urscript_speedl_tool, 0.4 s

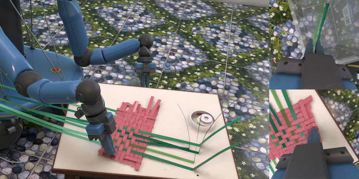R 16 924 881, 37 91 -19, -45 -1 -90, 0. L 168 1114 1500, 8 86 -51, -100 4 -9, 11. Camera 1373, 6 60 80, 99 -10 0

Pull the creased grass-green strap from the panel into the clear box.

speedl(in_tool([0.000, 0.000, 0.000, 0.00, 0.00, 0.00]), a=5) # right
rq_move(255) # right
speedl(in_tool([0.049, 0.041, 0.148, -0.16, -0.30, 0.11]), a=5) # left
rq_move(234) # left
